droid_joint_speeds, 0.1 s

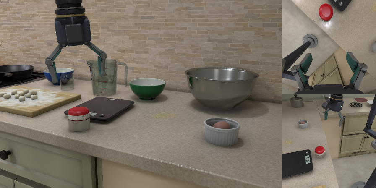R joints 47 8 1 114 4 53 104, 372 -249 178, 11 -3 -99, 48 -88 8, 96. Camera -217 -515 305, 95 19 -25, 20 -98 0

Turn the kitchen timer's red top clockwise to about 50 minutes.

[0.00, 0.00, 0.00, 0.00, 0.00, 0.00, 0.00, 0.00]
